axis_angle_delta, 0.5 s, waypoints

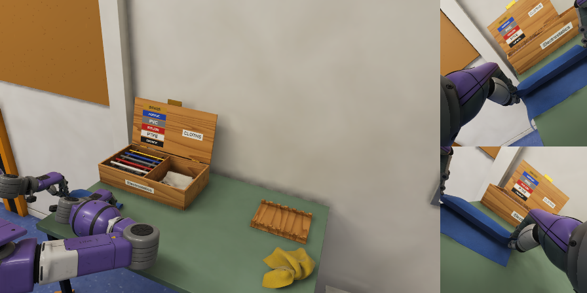R 534 -74 32, 43 4 -90, 90 6 43, 0, tips 15 41 125, 21 51 126, 4 47 125, -12 47 121. L 537 131 33, 43 -4 -90, -90 8 -43, 0, tips 15 -37 126, 22 -50 125, 4 -49 127, -12 -47 121. Base. Camera -161 -771 787, 83 31 -46, 38 -92 6

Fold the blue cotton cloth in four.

right position: -0.6 0.0 -0.7; rotation: -0.27 -0.96 0.00 0.5; thumb: 0.1 1.3 -0.5; index: -0.1 -0.9 -0.4; middle: 0.0 -0.3 -0.2; ring: 0.0 0.0 0.0
left position: -0.6 0.0 -0.8; rotation: -0.22 -0.98 0.01 0.6; thumb: 0.2 -1.6 -0.5; index: -0.1 0.7 -0.2; middle: 0.1 0.6 -0.3; ring: 0.0 0.0 0.0
